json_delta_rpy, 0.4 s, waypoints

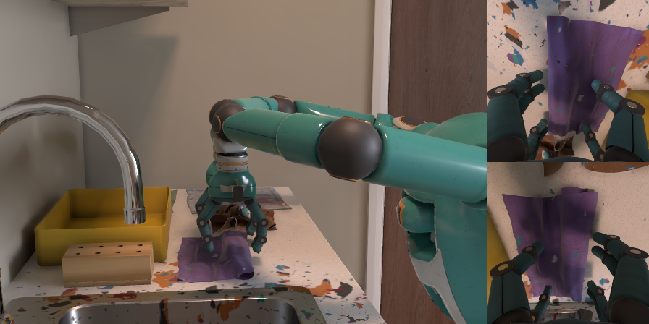R 538 -55 43, 0 0 -100, -100 -1 0, 74, tips 0 -46 146, 12 45 147, -12 45 147. L 539 53 43, 0 0 -100, 100 0 0, 74, tips 0 46 146, 12 -45 147, -12 -45 147. Base. Camera 637 1159 412, -11 -98 -18, -99 11 -1

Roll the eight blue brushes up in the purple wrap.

{"right": {"position": {"x": -30.9, "y": -0.7, "z": 2.6}, "rotation": {"roll": 0.0, "pitch": 0.2, "yaw": 0.0}, "thumb": {"thumb_x": 0.0, "thumb_y": -0.3, "thumb_z": 0.0}, "index": {"index_x": 0.0, "index_y": 0.4, "index_z": 0.0}, "middle": {"middle_x": 0.0, "middle_y": 0.6, "middle_z": 0.0}}, "left": {"position": {"x": -30.4, "y": 0.5, "z": 2.6}, "rotation": {"roll": 0.0, "pitch": 0.1, "yaw": 0.0}, "thumb": {"thumb_x": 0.0, "thumb_y": 0.2, "thumb_z": 0.0}, "index": {"index_x": 0.0, "index_y": -0.4, "index_z": 0.0}, "middle": {"middle_x": 0.0, "middle_y": -0.4, "middle_z": 0.0}}, "base": {"forward": -0.1, "left": 0.2, "turn_left": 0.0}}
